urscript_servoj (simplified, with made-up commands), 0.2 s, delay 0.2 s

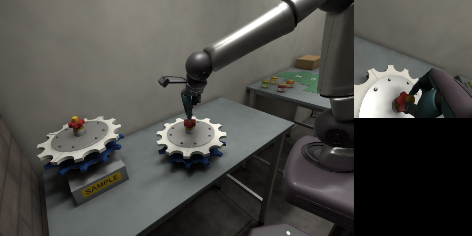R joints 4 14 36 104 -51 62 97, 501 111 1039, 0 0 -100, 74 -67 0, 5, tips 16 32 124, 16 60 125, 6 45 63, -10 43 56, -22 42 51. Torso joints 645. Base. Camera 128 619 1374, 57 -67 -48, -79 -61 -8
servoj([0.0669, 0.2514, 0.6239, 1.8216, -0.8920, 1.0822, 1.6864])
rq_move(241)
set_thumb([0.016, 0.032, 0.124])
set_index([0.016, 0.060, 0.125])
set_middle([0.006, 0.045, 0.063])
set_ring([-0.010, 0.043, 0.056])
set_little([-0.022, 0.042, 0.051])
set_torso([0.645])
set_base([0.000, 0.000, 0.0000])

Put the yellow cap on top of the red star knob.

servoj([0.0591, 0.2629, 0.6174, 1.8385, -0.9101, 1.0663, 1.7133])
rq_move(255)
set_thumb([0.018, 0.045, 0.120])
set_index([0.018, 0.047, 0.121])
set_ring([-0.010, 0.043, 0.055])
